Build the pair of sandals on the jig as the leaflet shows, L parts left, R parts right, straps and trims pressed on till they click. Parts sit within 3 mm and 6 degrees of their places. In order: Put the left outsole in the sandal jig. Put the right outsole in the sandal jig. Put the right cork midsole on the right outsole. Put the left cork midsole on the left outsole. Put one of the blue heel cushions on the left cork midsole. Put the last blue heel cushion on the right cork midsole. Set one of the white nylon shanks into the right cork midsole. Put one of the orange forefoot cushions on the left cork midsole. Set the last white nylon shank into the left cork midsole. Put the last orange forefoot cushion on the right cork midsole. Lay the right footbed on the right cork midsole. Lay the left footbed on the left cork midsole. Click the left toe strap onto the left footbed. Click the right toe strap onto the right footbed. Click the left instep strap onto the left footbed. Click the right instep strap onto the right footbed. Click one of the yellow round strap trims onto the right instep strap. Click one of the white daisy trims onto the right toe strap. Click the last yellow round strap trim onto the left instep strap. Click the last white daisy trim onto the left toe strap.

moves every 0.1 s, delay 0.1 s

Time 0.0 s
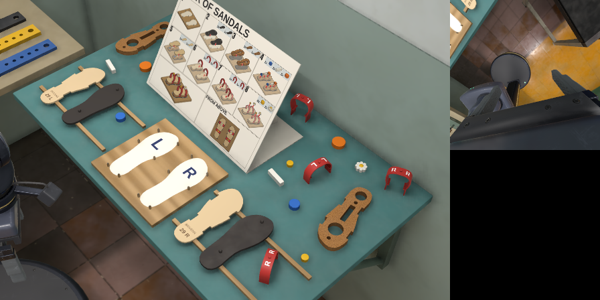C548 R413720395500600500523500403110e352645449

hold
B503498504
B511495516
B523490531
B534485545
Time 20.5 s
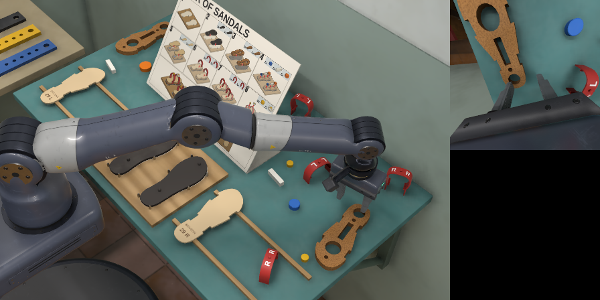C548 R570787465504600505420500560051e484712461

R495498481497500502500
R495503482497500502500
R495505484497500502500
R496503490
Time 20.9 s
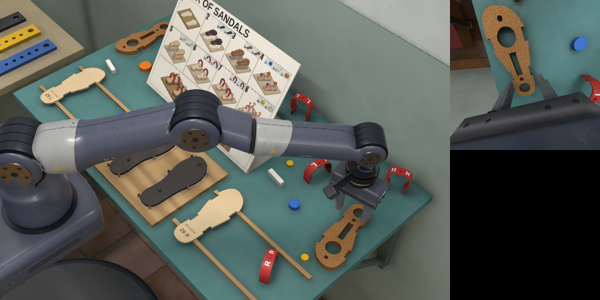C548 R568787457501600501420500560051e485713458

R498500496
hold
hold
R499506500
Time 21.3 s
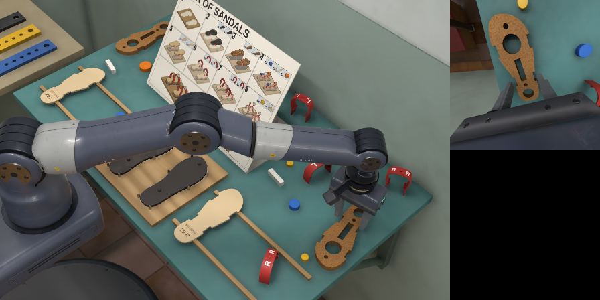C548 R567788456500600500420500560051e485713458

R499512500500501501500
R499513500
R499510500500500500500
R499505500
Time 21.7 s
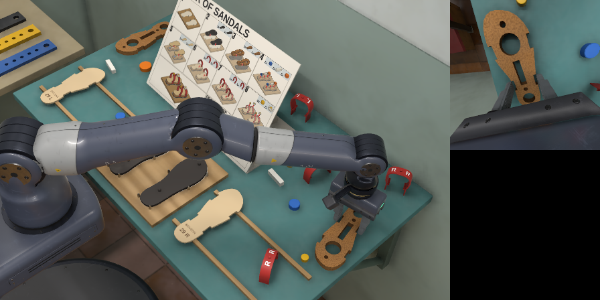C548 R567792456499600500421499561051e485716458

hold
hold
R499499500500500500479
hold
hold
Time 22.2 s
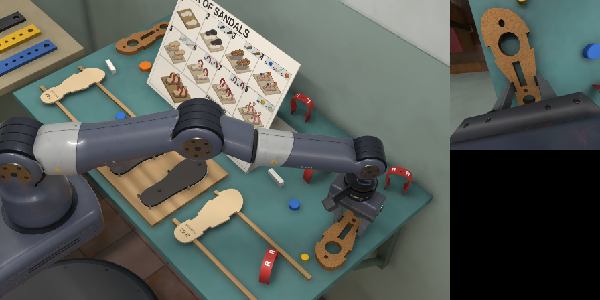C548 R567793456499600500421499561046e485717458

hold
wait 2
R499490499
R497482500500499499500
R485483503500491499500
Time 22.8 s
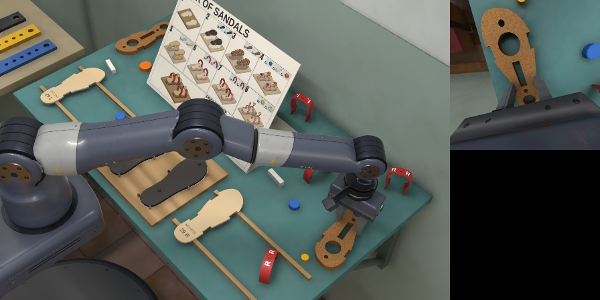C548 R567791456499600500420499561039e485714458

R471489507500483500500
R463490508500479500500
R458490509500473501500
R452491510500466501500
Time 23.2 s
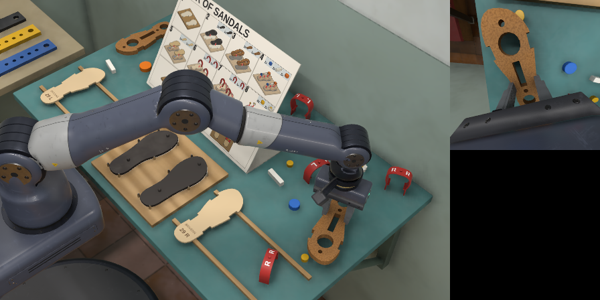C548 R557787458500600500410500543039e479697459

R451492511500463501500
R452493511500462501500
R454494510500461501500
R457495509500461500500
